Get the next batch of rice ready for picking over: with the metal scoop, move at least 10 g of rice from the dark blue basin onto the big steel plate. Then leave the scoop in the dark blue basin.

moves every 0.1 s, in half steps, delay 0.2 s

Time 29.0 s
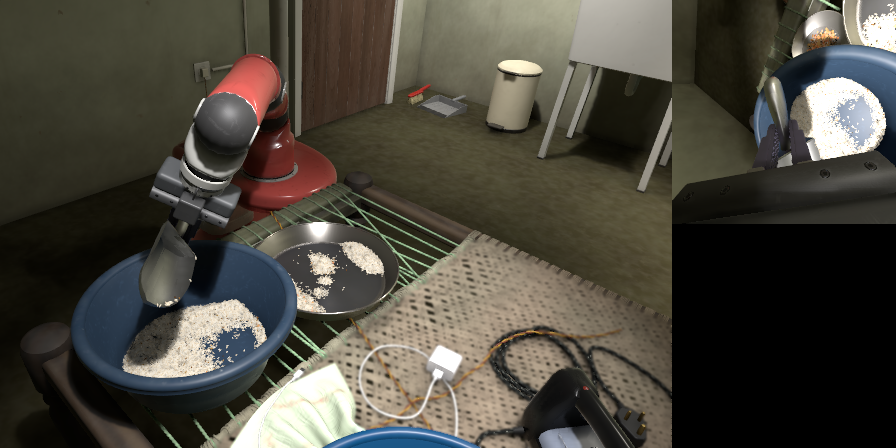C533 R441610406455588517589545503015e465572482

R493506497508484509500
R494506490505484511500
R494506483501486509500
R494500487499490506500
hold
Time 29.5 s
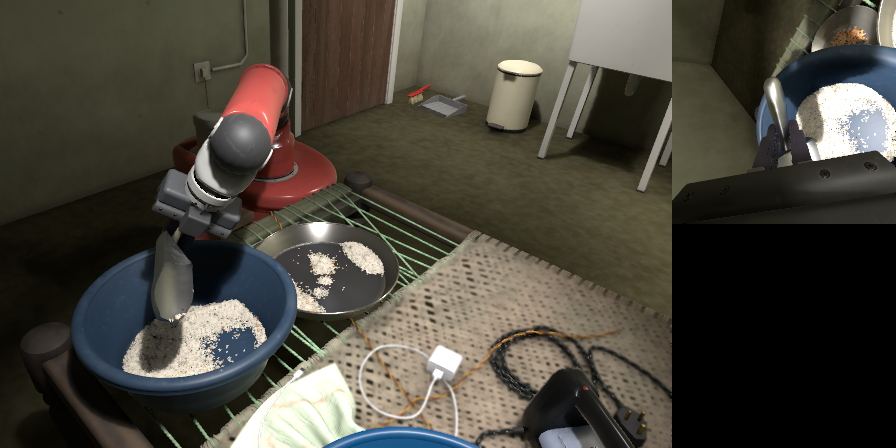C533 R439613404445582516583552519015e468574482

hold
hold
hold
hold
R500498504
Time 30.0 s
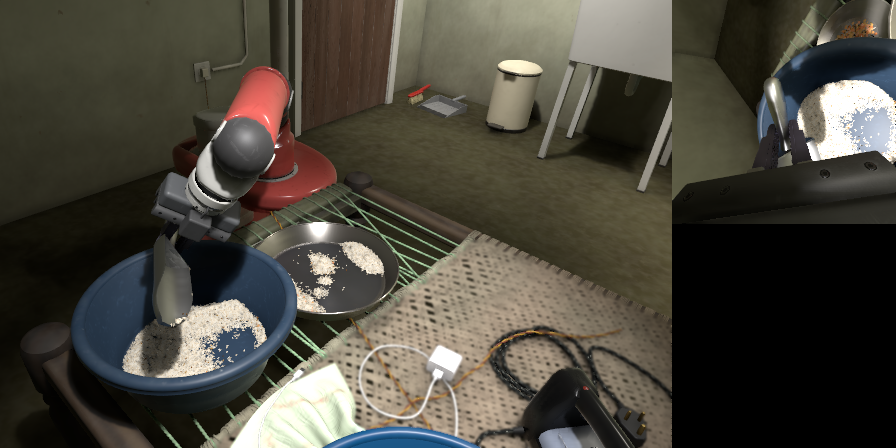C533 R438613403443581514582554521015e468575481

hold
R500496504
hold
hold
hold
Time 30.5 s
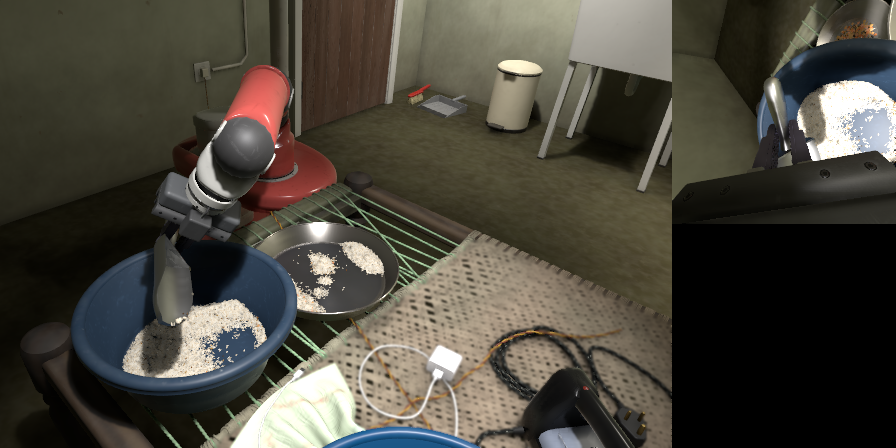C533 R438613403443581514582554521015e468575482

R502522492499500506500
R502548480495500510500
R501572476494500513500
R499578479494498513500
R500586488497498511500
R502586499498500508500
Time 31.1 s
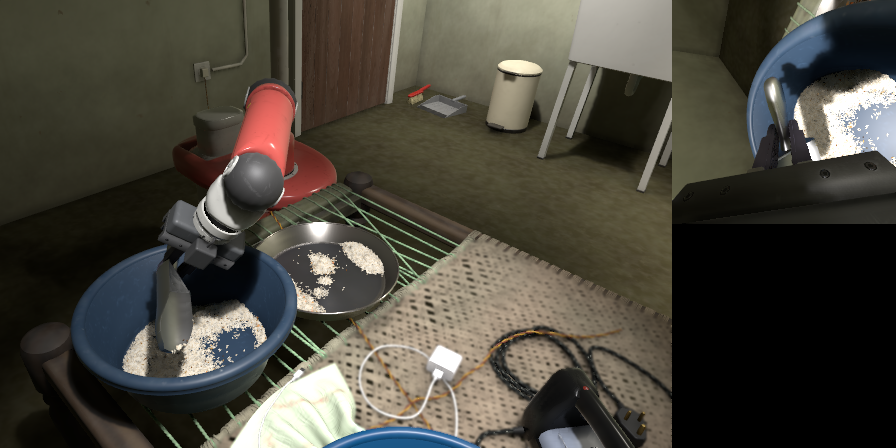C533 R439624399437577512578560520015e470580479

R502580506496498505500
R499570506497494502500
R496546500494482499500e505472508
R493528493493472497500e505454518
R494508490493464497500e505446523
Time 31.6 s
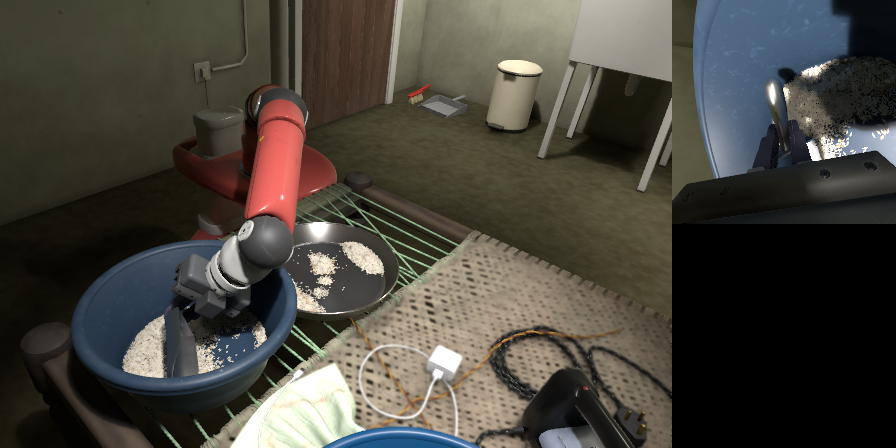C533 R438645398433574508573565521015e475584479

R495502489497462499500
R494498487500462500500
R493498485500462500500
R494498483500460500500
R495496484500460500500
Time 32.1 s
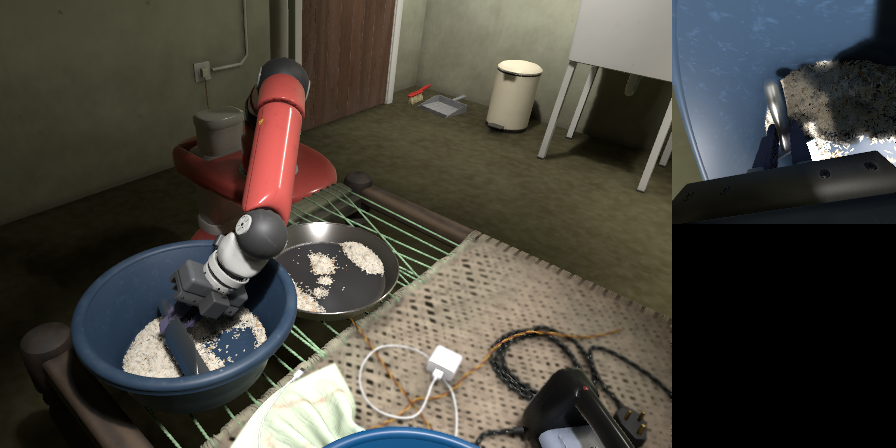C533 R436648395435574484564565542016e476572485

R498496485500462500500
R498496485500462500500
R499498484500462500500
R501496483500462500500
R504496483498462501500
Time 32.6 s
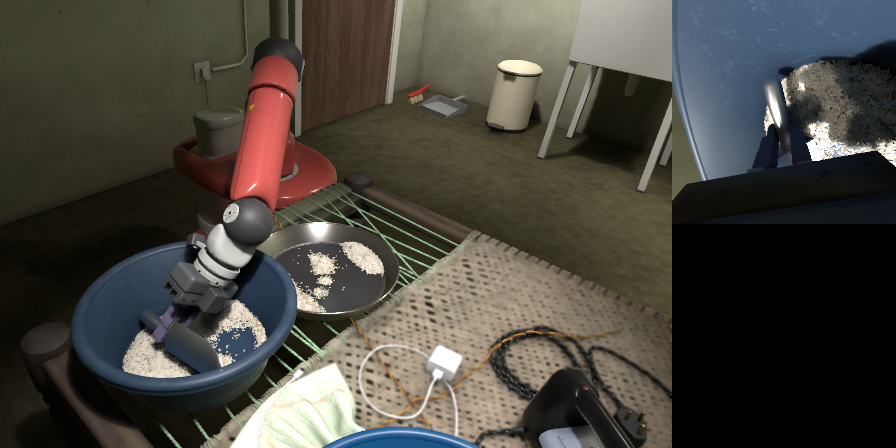C533 R435648390445575463545564562016e473563489

R502496485498460501500
R505498485499460498500
R505498485500462500500
R508498486500462500500
R509496485499462498500
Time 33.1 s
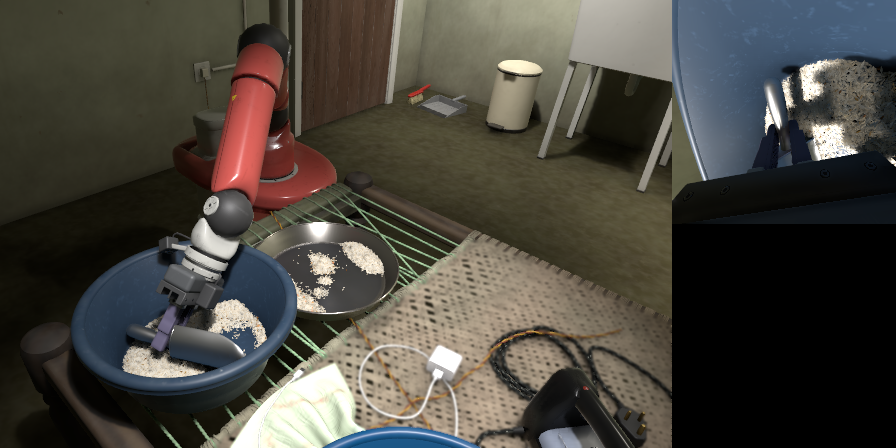C533 R436648385462574445520565574015e467558491

R508496486500462500500
R511498488500462500500
R511498498500466500500
R506498510503474501500
R503498527513486501500
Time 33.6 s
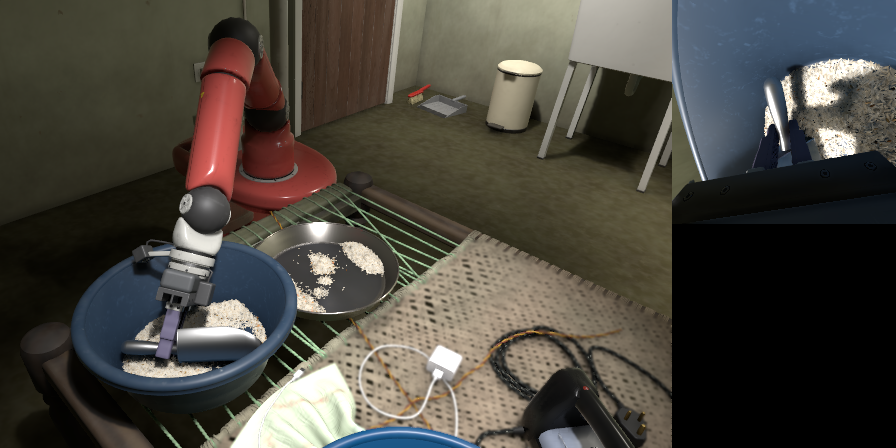C533 R439648382482575436494564576016e453556492

R497500537521494503500
R497500533522490505500
R497500518518482505500
R499500503509472504500
R502498492503466501500
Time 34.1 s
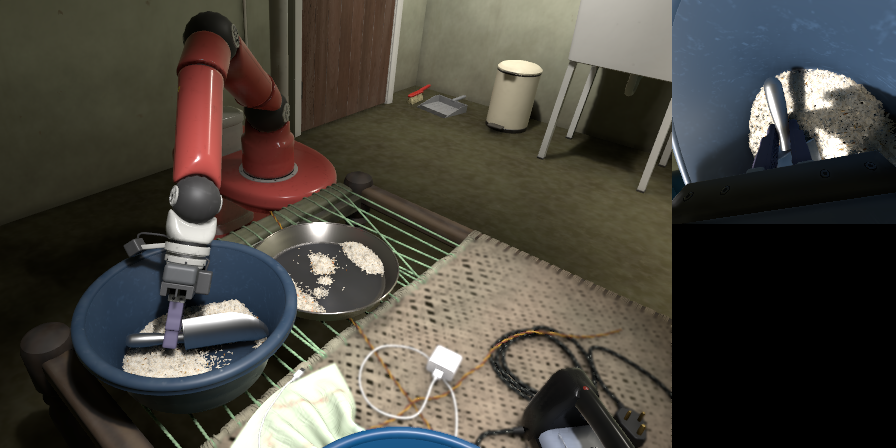C533 R439649388488582445481553583015e441555495

R503498489501462497500
R505496490499462498500
R507496489499462498500
R506496491501462502500
R494500499510472508500
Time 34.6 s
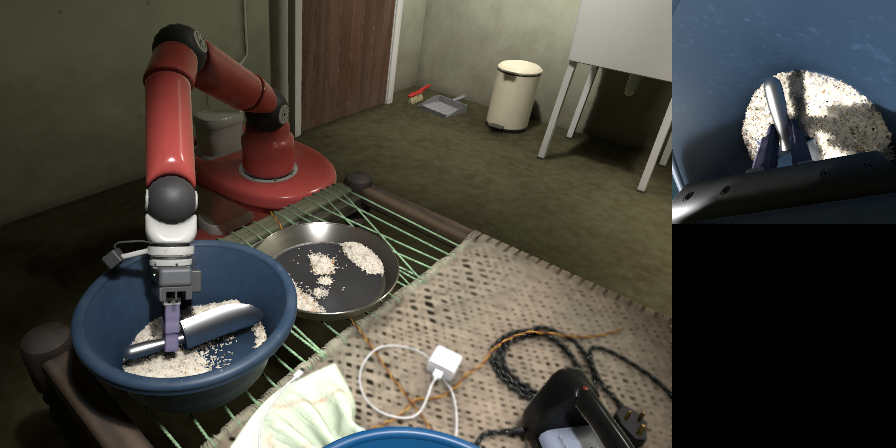C533 R440649386505584446456550574016e426561496

R488502507518484517500
R485502510520486521500
R483500506520482521500
R486500500517476520500
R496502493516474521500
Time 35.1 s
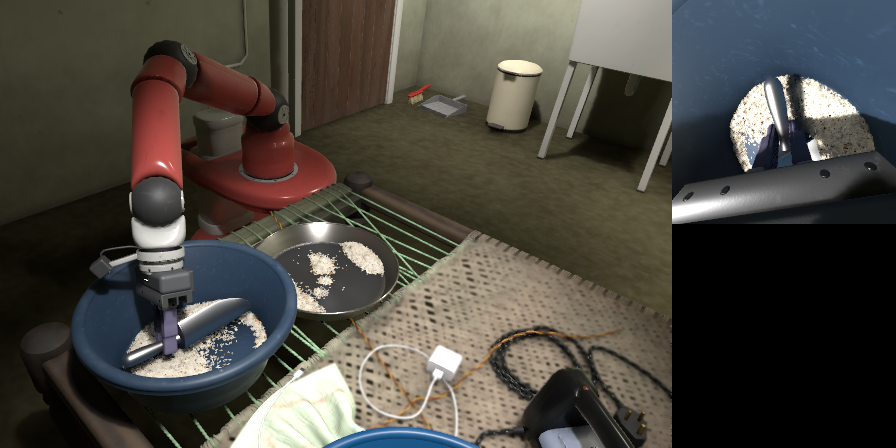C533 R438649386505591458435535568016e421568493

R502500492514472522500
R505500490515474524500
R505500490514476526500
R508500490514478526500
R507496493516480525500
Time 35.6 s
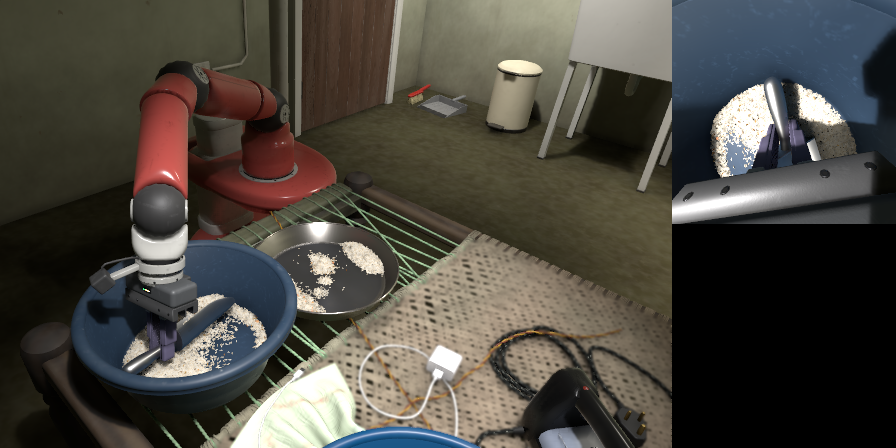C533 R437650384495596472416511553016e427576486

R511490498517484523500
R513474506514488515500
R512454511511492507500
R505438508508496502500
R502430506
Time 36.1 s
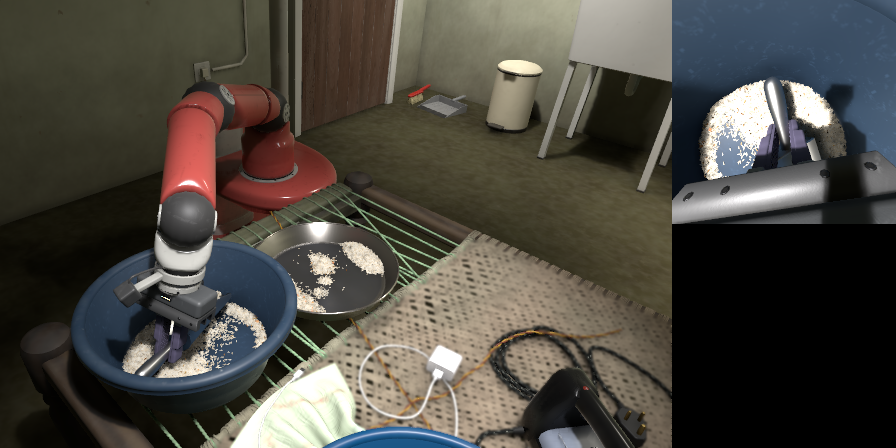C533 R440647383480597483409488539016e440583479

R498424508503502498500
R496416517503504498500
R499416524503506498500
R499416532503508501500
R500428533503510501500
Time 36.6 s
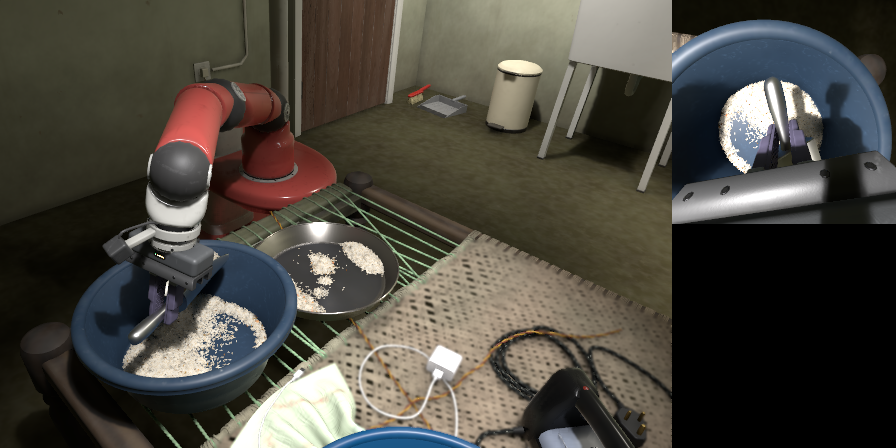C533 R440628385481597488409487539016e446581479

R502442529502510499500
R500466519
hold
hold
hold
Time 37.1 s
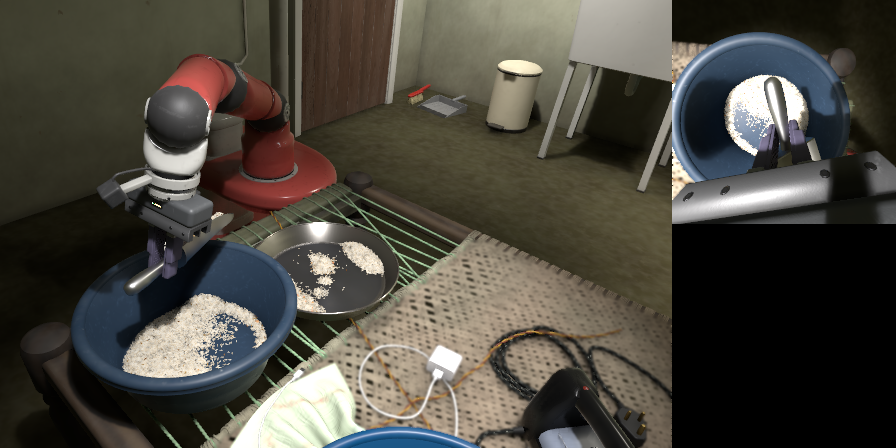C533 R440614391480598490412487545016e447573482

hold
hold
R506496517502510503500
R512496535504520507500e489472516
R518496550505528508500
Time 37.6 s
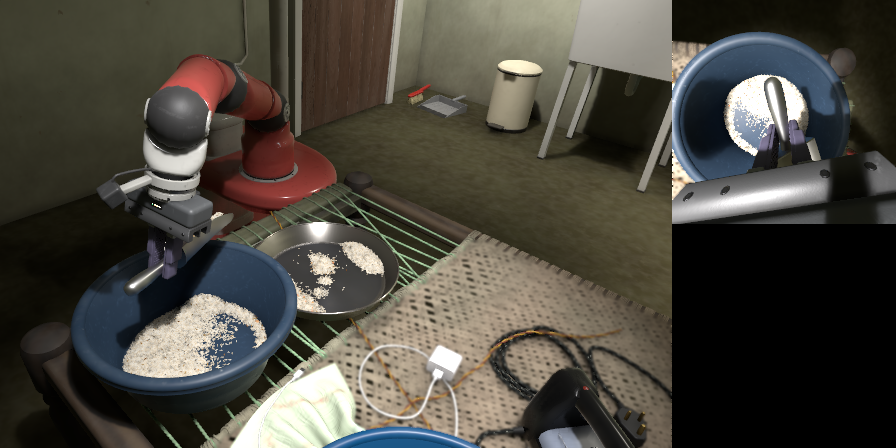C533 R440614391480598491412486546015e447573482

R519496557505532508500
R522496562507536507500
R523496563507538507500
R523498563506538506500
R523496563505538504500
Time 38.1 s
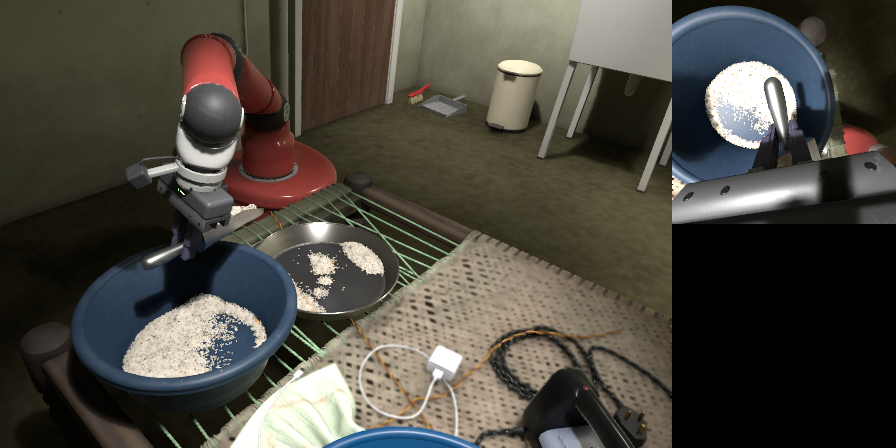C533 R445614405472596502430478567015e445563488

R522496562506538501500
R524496561506538501500
R524498561503538501500
R523498559500538500500
R522500557499538498500
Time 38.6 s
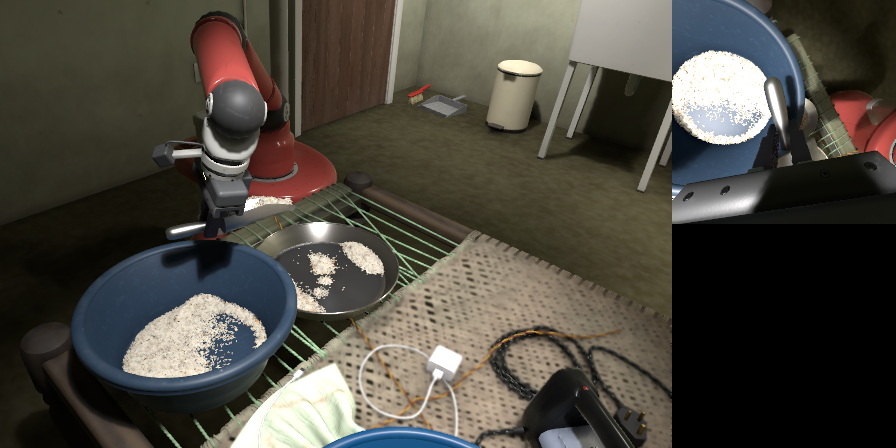C533 R451614420472594516458472586015e445554495

R521500555496538498500
R521502555496538498500
R521504555496538498500e492472536
R521508553494538499500e494472535
R522512554494536499500
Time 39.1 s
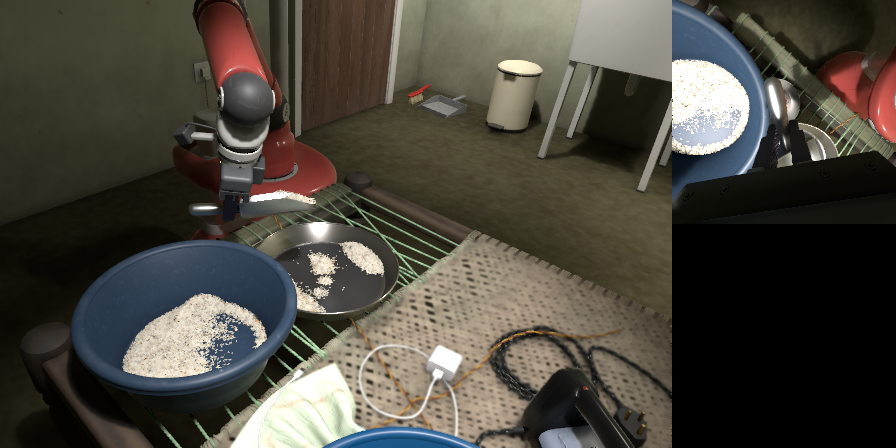C533 R457615435479595523490475596016e445545504

R523524556496534500500
R523542552496530505500
R519562542498522508500
R513572532500514514500
R509556522497508521500
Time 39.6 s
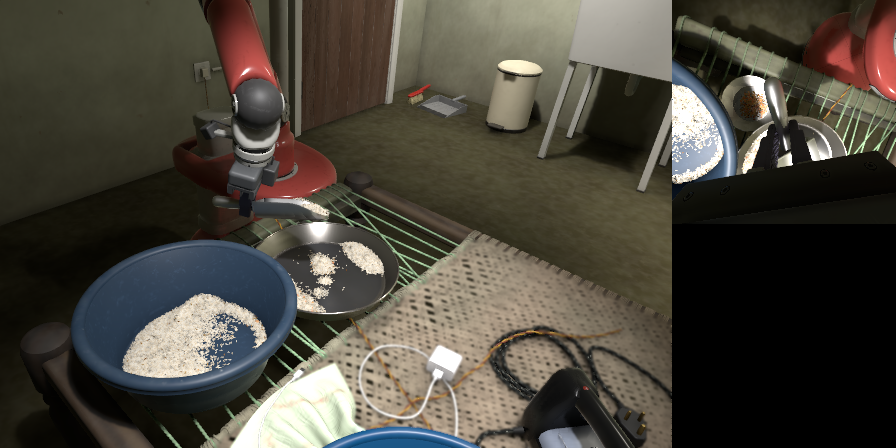C533 R463623449484596524521480596016e445538513

R511528517492502529500
R510508508485498533500
R508500502481496533500
R506494498480496532500
R506494498479494530500
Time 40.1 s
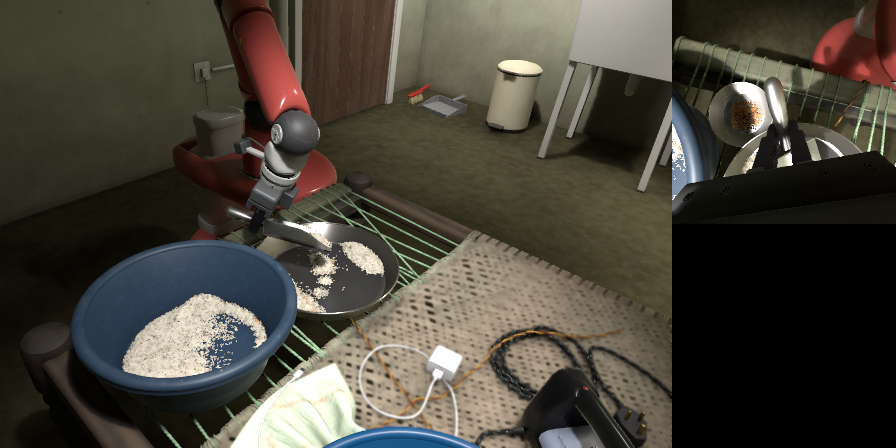C533 R465633453463591518528493596016e453538511

R508494497479490530500
R509492499478488528500
R507488500475488528500e528496511
R509486499475488528500
R509484499475486525500
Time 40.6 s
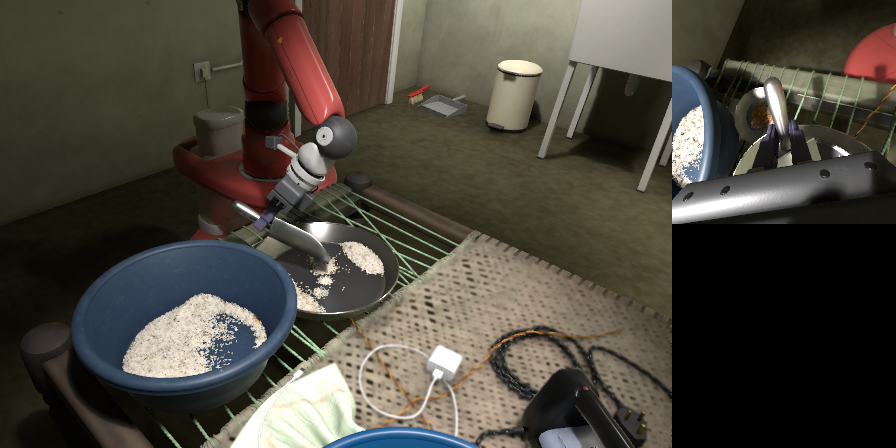C533 R467632452439579497519519596016e463536514

R509480499475484525500
R509478499474482523500
R511478498476482522500
R512476500475482520500
R512474500477482519500
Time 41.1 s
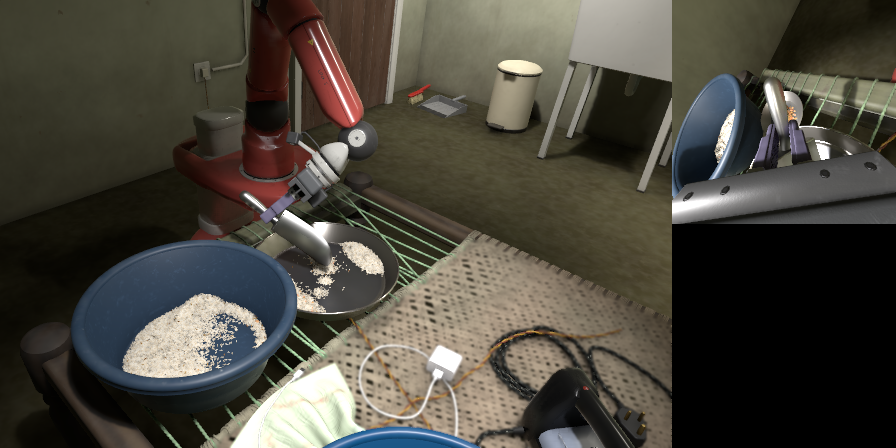C533 R469628452425559471499543590016e470535518

R507478500479484516500
R504484500485486510500
R503490501492492505500
hold
hold
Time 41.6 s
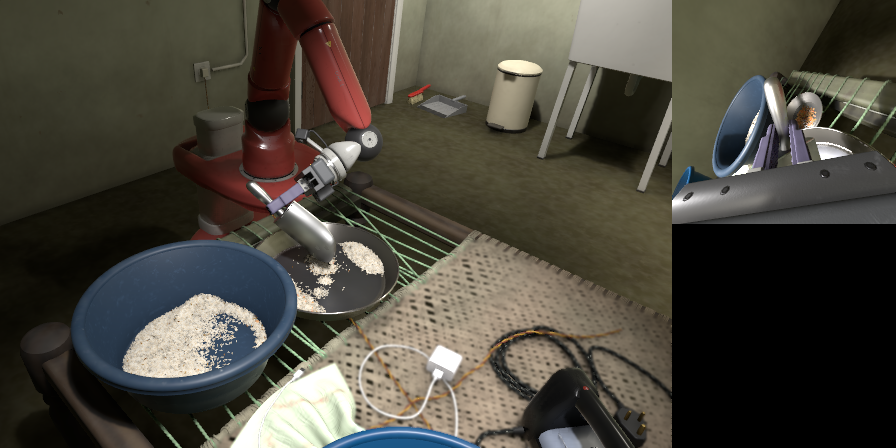C533 R472623451424542450480557580016e474534521

hold
hold
hold
R497500499
hold
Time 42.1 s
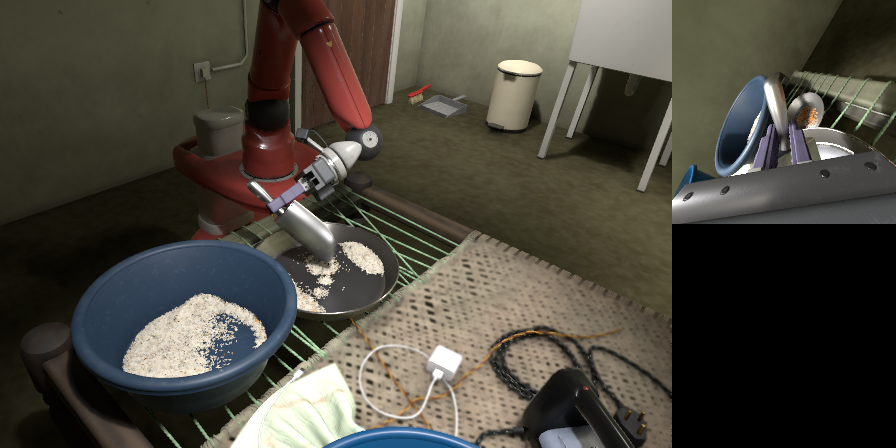C533 R472622451424541450479557579015e474534521

hold
hold
hold
hold
hold
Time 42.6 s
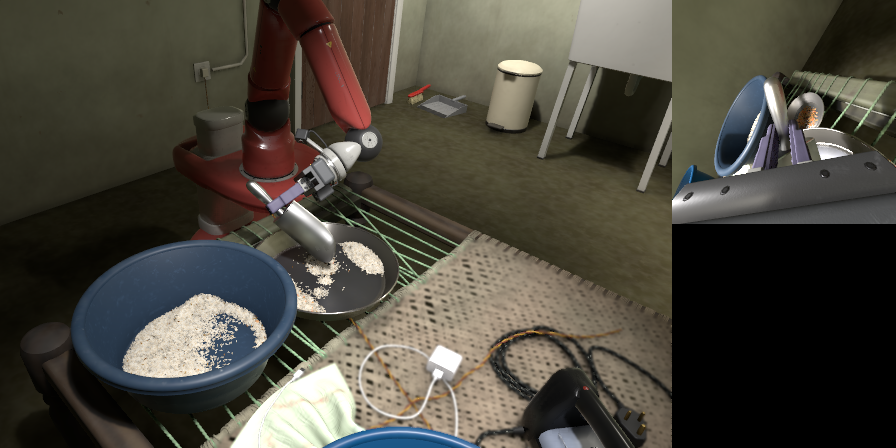C533 R472623451424541450479557579015e474534521

hold
R500486496504494495500
R499474491510486489500
R498464485514478484500
R497462481517474482500
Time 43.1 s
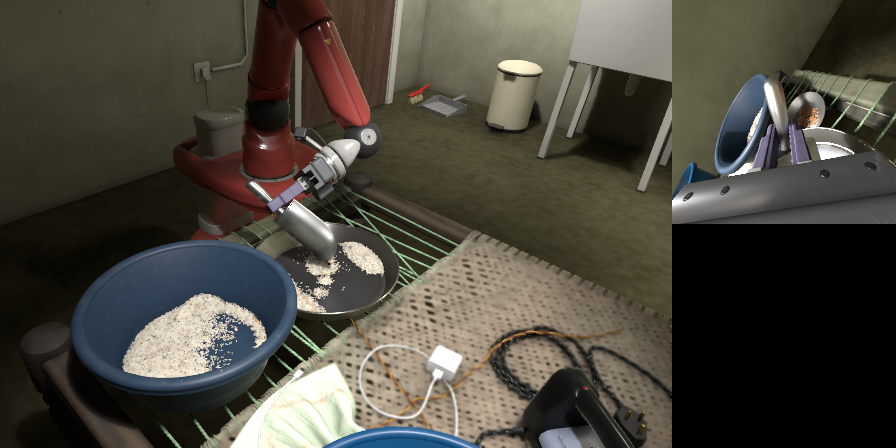C533 R472621450426544449478556580015e474533522

R495462477520472483500
R493462474523472483500
R492464469524472485500
R490464466523472488500
R488464463524472490500
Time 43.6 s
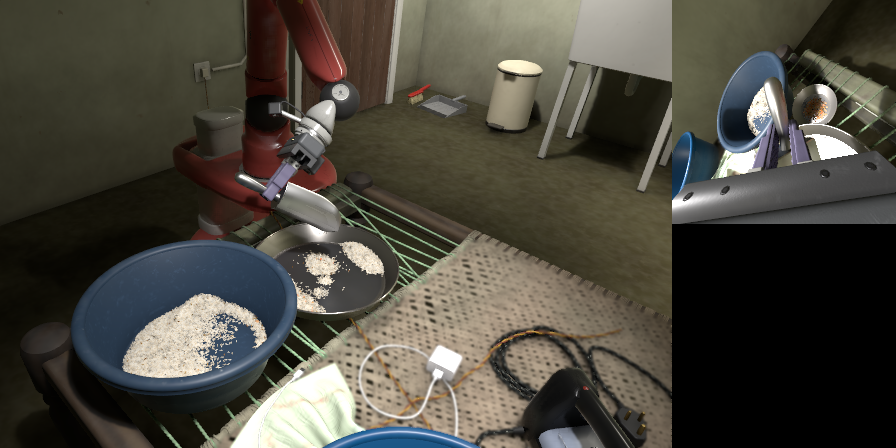C533 R471612445447563444466545583015e465525537

R484464460524472492500
R482472457526470496500
R480480453527470497500
R479490447525470498500
R474496441526470500500e466522439
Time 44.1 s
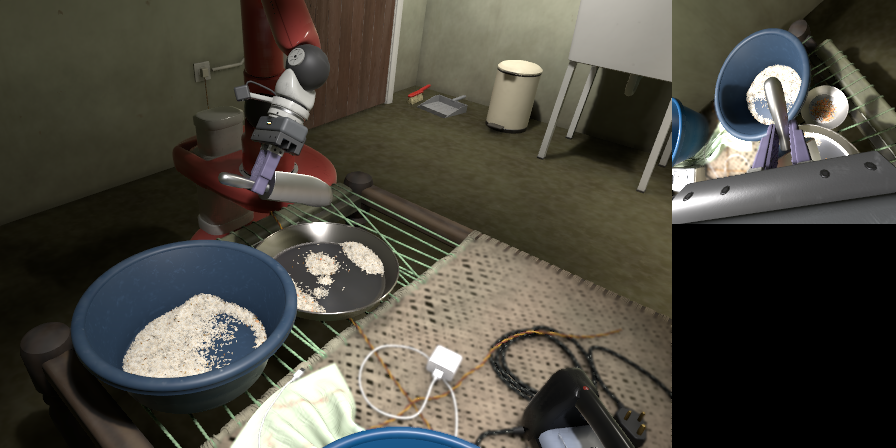C533 R467604434466579449448529580015e460524540

R469504432525470503500e461532423
R463510426524470504500
R461514419522470505500
R458514411523470507500
R455516406521470508500
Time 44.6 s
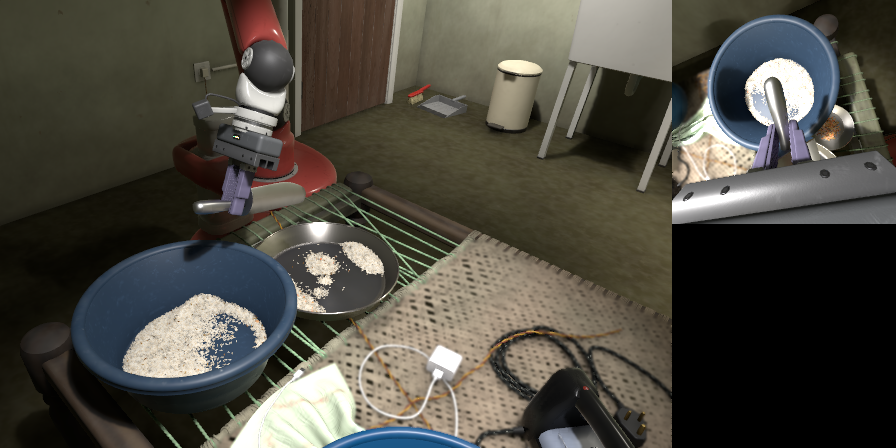C533 R459604416477589461427511568015e451531523

R456516405520472509500
R459516412514476508500
R462516420511482507500
R465512432509484506500
R472512452507488507500
